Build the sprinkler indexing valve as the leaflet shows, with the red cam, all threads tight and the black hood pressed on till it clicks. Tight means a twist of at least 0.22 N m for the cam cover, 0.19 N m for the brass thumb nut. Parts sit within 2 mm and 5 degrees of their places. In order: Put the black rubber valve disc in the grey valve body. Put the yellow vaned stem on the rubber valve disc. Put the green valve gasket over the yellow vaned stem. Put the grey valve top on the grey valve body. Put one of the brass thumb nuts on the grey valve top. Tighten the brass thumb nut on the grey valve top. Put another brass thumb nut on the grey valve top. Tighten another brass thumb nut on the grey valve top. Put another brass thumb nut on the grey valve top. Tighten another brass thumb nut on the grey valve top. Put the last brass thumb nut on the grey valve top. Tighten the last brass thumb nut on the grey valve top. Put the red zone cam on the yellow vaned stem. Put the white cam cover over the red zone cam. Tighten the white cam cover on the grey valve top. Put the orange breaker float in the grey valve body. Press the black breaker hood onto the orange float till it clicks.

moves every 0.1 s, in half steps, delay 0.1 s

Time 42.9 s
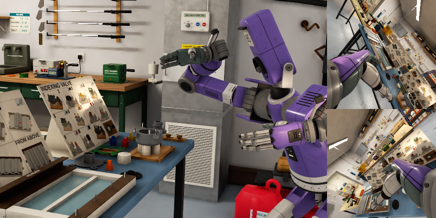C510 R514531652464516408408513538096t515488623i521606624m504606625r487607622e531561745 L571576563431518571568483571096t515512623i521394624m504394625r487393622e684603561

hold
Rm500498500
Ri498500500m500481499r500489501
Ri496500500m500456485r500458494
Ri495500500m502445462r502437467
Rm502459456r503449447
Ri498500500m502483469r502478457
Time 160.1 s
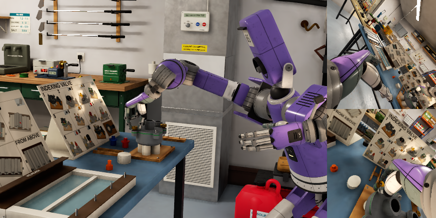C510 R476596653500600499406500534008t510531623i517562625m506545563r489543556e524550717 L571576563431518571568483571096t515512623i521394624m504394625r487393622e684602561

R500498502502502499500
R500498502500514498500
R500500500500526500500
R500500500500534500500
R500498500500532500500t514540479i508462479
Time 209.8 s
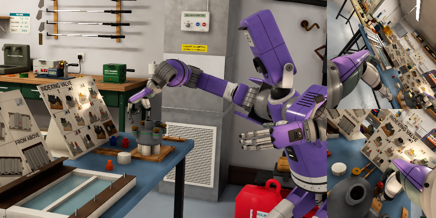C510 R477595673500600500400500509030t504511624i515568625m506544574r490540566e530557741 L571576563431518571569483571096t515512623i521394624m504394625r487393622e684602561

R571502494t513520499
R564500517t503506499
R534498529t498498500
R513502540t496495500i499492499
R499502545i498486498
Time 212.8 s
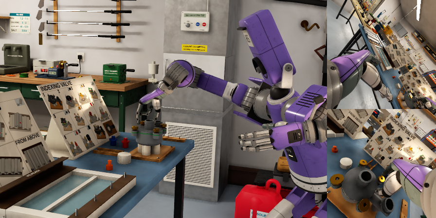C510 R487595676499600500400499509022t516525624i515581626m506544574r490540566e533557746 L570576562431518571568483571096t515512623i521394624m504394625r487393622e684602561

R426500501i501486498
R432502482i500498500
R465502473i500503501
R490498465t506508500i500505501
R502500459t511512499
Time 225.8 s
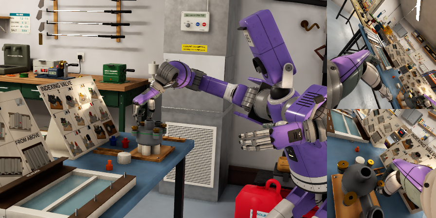C510 R482596674500600500408500461008t515531624i515563625m507544571r490540563e536561752 L571576563431518571568483571096t515512623i521394624m504394625r487393622e684602561

Ri509460477m500500497
Rm500500497r500501497
hold
R500500500499506498500m500500497r500501497
R500500500498520500500
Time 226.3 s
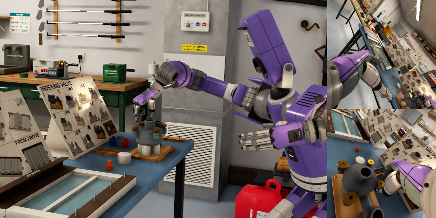C510 R482596674500600500408500462008t515531624i515563625m507544567r490541558e536561752 L571576563431518571568483571096t515512623i521394624m504394625r487393622e684602561

R500500500500530500500m500500497r500501498
R500500500502532500500
R500500500500534500500
R500500502500534500500
R500500502500534500500
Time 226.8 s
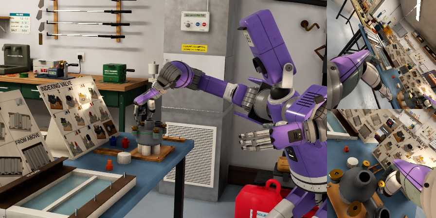C510 R482596674500600499401500487007t510531623i516563625m507544564r490542556e534560748 L571576562431518571568483571096t515512623i521394624m504394625r487393622e684602561

R500500502502534499500t512539480i508460478m500501499r500501499
R501498504502534499500e491482477
R501498504500534500500
R501498504500528500500
hold
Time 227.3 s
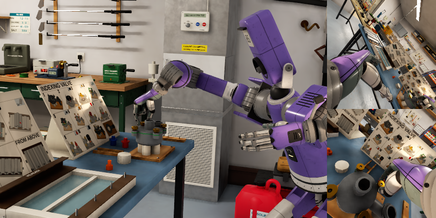C510 R482596673500600499401500517007t509532623i517563625m507545563r490543555e531557742 L571576562431518571568483571096t515512623i521394624m504394625r487393622e684602561

Rt515539480i507461478
hold
hold
R501500502500514498500
R501500502500528498500t515539479
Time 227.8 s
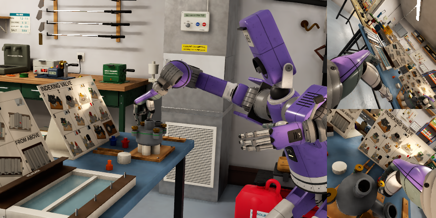C510 R482596674500600499402500521007t510531623i517563625m507545563r490543555e530557741 L571576563431518571568483571096t515512623i521394624m504394625r487393622e684602561

R501500502502536500500
R501498502502534500500t516539479i507461479
R501498502500522498500
hold
Rt517539479
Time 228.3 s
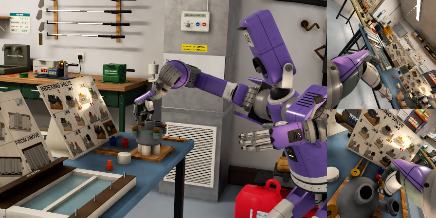C510 R482596674500600499410500543007t510532623i517563625m507545563r490543555e528555735 L571576563431518571568483571096t515512623i521394624m504394625r487393622e684602561

hold
Rt513531487i504469486
Rt505511497i501489497
Rt499500500i500501500
Rt499499500i499501500
Rt500499500i499501500
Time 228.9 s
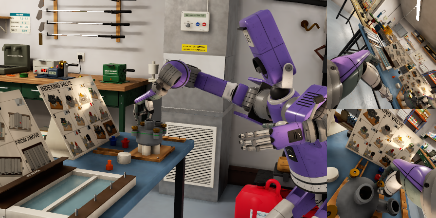C510 R482596674500600500410500543010t510530624i517565626m507545563r490543555e528555735 L571576563431518571568483571096t515512623i521394624m504394625r487393622e684602561

R502500500500500500500t501498499i500501499
R500500500t502493500i500505500m500499502r500499502
Rt503494500i499506499m500499505r500499505
Rt504496501m500500506r500499506
Ri499500500m500500506r500499505
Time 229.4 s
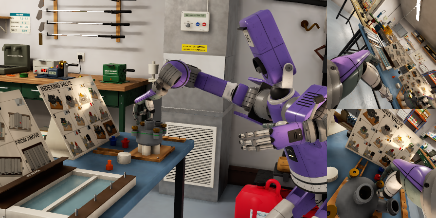C510 R482596674500600500410500543019t512524624i516571625m507544566r490542559e528555735 L571576563431518571568483571096t515512623i521394624m504394625r487393622e684602561

Rm499500506r500499505
Rm499499505r500499504
Rt501501500r500499503
hold
hold
R500478500502498500500r500500501
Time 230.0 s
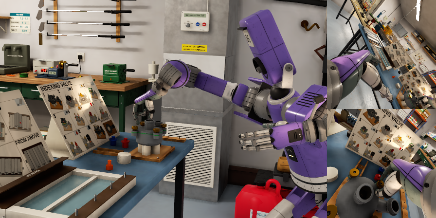C510 R482596674500600500410500543018t515524624i516571625m506543573r490540565e528555735 L571576563431518571568483571096t515512623i521394624m504394625r487393622e684602561

R500458500501492502500
R500458500503480505500e510480509
R497474503507470506500
R490488506509464506500
R486498509509464506500
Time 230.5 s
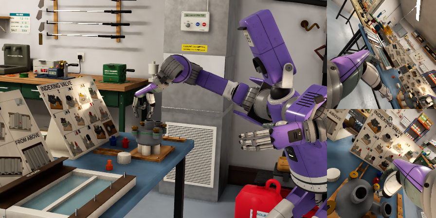C510 R482589674497600503405496531018t515524624i516571625m506543574r490540566e529552737 L571576563431518571569483571096t515512623i521394624m504394625r487393622e684602561

R486504509508462508500
R485506511508462508500
R487508511508464508500
R485510511508464508500
R486512509509462506500
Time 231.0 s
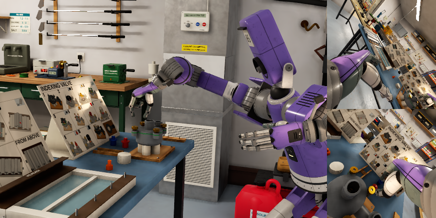C510 R478589677489599509401489498018t515524624i516571625m506543574r490540566e532556745 L571576563431518571568483571096t515512623i521394624m504394625r487393622e684602561

R487512509509462506500e517512531
R487510509506462508500
R487510511508462508500
R487512511509464506500
R487514509509464506500
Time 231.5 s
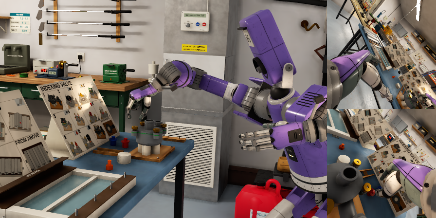C510 R474592679479597511409484463018t515524624i516571625m506543574r490540566e536560752 L571576563431518571568483571096t515512623i521394624m504394625r487393622e684602561

R487514509506462508500
R487514511506462508500
R487512511508464508500
R487514509508462508500
R490516508509462506500
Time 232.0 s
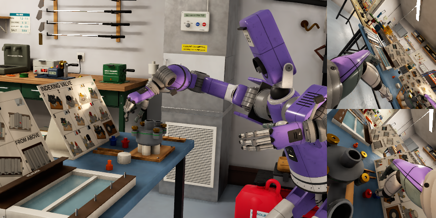C510 R470595682469594510427483434018t515524624i516571625m506543574r490540566e540565758 L571576563431518571568483571096t515512623i521394624m504394625r487393622e684602561

R489516510509464506500
R489516510508464508500
R489518510508462508500
R492518508509462506500e503502503
R492518506509462506500e503500503
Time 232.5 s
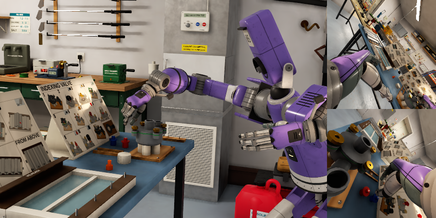C510 R467600684460591505455485412018t515524624i516571625m506543574r490540566e542568761 L571576563431518571568483571096t515512623i521394624m504394625r487393622e684602561

R492518506508464508500
R494520507508462508500
R495520505509462506500
R497522503511462507500
R500522502510462509500
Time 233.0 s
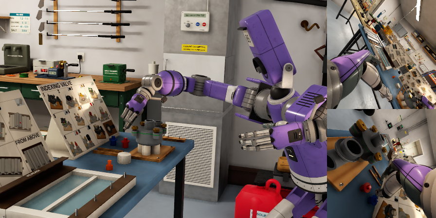C510 R465604685454589497488490401018t515524624i516571625m506543574r490540566e542569761 L571576563431518571568483571096t515512623i521394624m504394625r487393622e684602561

R500522502508462508500
R500522502509462506500
R500520502509466506500
R500512500505478505500
hold
